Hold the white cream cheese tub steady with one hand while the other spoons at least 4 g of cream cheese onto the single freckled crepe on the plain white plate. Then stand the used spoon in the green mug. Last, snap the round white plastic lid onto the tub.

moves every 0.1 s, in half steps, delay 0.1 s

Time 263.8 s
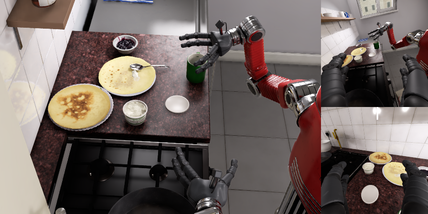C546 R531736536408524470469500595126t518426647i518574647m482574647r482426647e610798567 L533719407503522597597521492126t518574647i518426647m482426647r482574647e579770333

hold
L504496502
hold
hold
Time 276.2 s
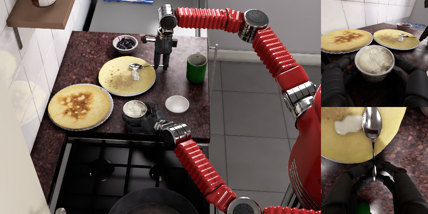C546 R505785578490599499497500600001t519491646i518508646m482510646r482490646e593734578 L484782506441536572577500564074t518546647i518456647m482458647r482542647e567771399

hold
R502486500
R502474500
R502454500
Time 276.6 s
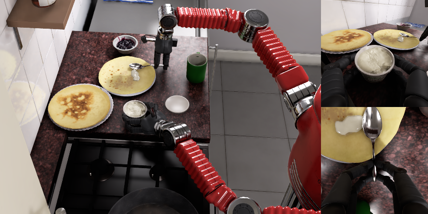C546 R505783578490599499497500600001t519491646i518508646m482510646r482490646e593734578 L484782507441536572577500564074t518546647i518456647m482458647r482542647e567771399

R500442500502498502500
R498440494506494502500
R495448488508488499500
R493464482512478499500
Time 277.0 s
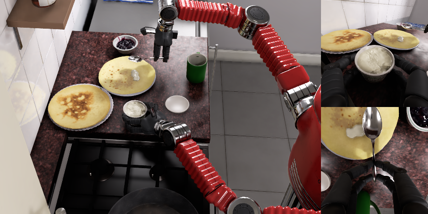C546 R505773577489599502494497600001t519491646i518508646m482510646r482490646e592730577 L484782506441536572577500564074t518546647i518456647m482458647r482542647e567771399

R489476479516472501500
R488482475520470501500
R488482473520468499500
R486482473520466499500
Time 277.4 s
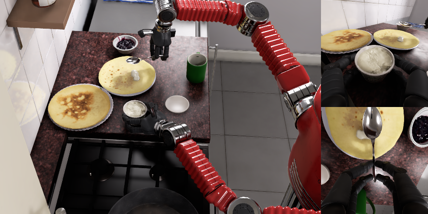C546 R502768572489599512474486596001t519491646i518508646m482510646r482490646e590724574 L484782506441536572577500564074t518546647i518456647m482458647r482542647e567771399

R486484473520468501500
R486484473520468501500
R488484475518468501500
R488484475518466501500
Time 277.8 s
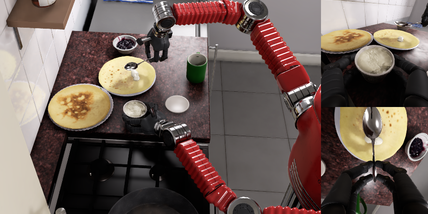C546 R498765567485596523452473584001t519491646i518508646m482510646r482490646e587719571 L484782506441536572577500564074t518546647i518456647m482458647r482542647e567771399

R488484475520466501500
R486482473520468501500
R488484473520468499500
R488484475520468499500
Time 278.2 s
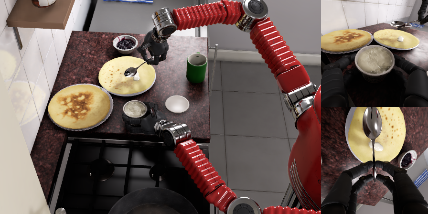C546 R495762562479592532435462566001t519491646i518508646m482510646r482490646e586715569 L484782506441536572577500564074t518546647i518456647m482458647r482542647e567771399

R488484475520468501500
R488484473520468501500
R488484473518468501500
R488484475518468499500e496496494
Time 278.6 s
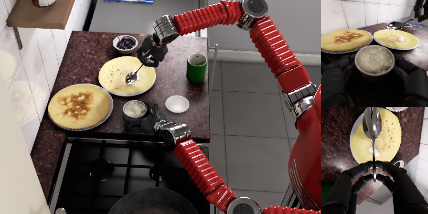C546 R492759557471587540421455542001t519491646i518508646m482510646r482490646e585711566 L484782506441536572577500564074t518546647i518456647m482458647r482542647e567771399

R488484477520466499500
R486484477520468501500
R486482475518468501500
R484482475518468499500
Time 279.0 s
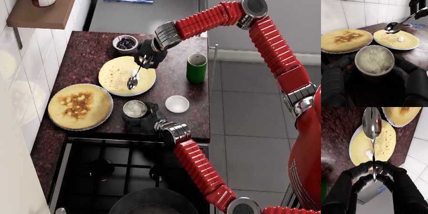C546 R489756552462581544414451516001t519491646i518508646m482510646r482490646e584710565 L484782506441536572577500564074t518546647i518456647m482458647r482542647e567771399

R484482477520466499500
R482482477520466501500
R483482479520468499500
R480480477518468499500
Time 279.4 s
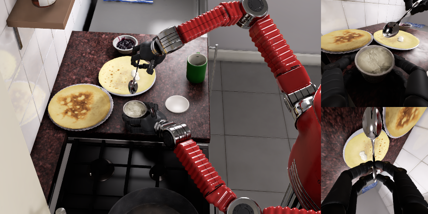C546 R484753547452575545413452488001t519491646i518508646m482510646r482490646e583708563 L484782506441536572577500564074t518546647i518456647m482458647r482542647e567771399

R478480477518466499500
R478480475518466499500
R478480475520468499500
R476480472520466499500
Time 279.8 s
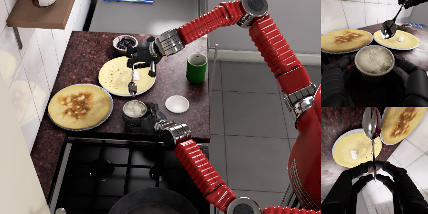C546 R479750542443570542418457462001t519491646i518508646m482510646r482490646e583706562 L484782507441536572577500564074t518546647i518456647m482458647r482542647e567771399

R476482472518466499500
R476482470518466497500
R478482469518468497500
R480482465518468499500
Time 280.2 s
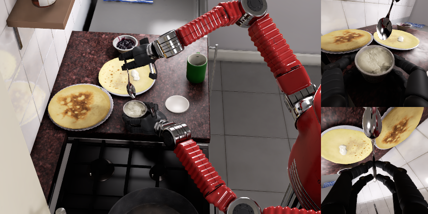C546 R473746535435566537430465438001t519491646i518508646m482510646r482490646e581704559 L484782507441536572577500564074t518546647i518456647m482458647r482542647e567771399

R481482463518466499500
R483484461520466497500
R483484461520466497500
R485486459518466499500
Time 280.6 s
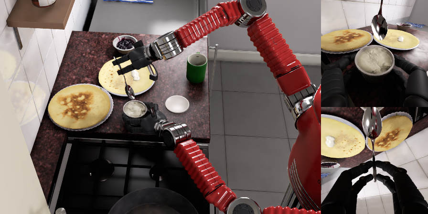C546 R469743528428563529446477419001t519491646i518508646m482510646r482490646e580702557 L484782506441536572577500564074t518546647i518456647m482458647r482542647e567771399

R489488457518466499500
R491492457518468499500
R493492458518470501500
R502496464517476507500
